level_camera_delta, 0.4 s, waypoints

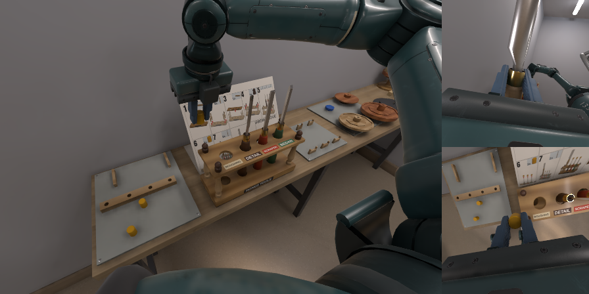R -50 234 370, -13 96 24, 88 0 48, 21. L -439 18 50, 56 -32 77, 81 -1 -59, 26. Base. Head -25 42. Camera 524, 0 67 74, 100 0 0

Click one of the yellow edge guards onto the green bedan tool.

R584432551500500500479 L501499500500500500474 B500500500
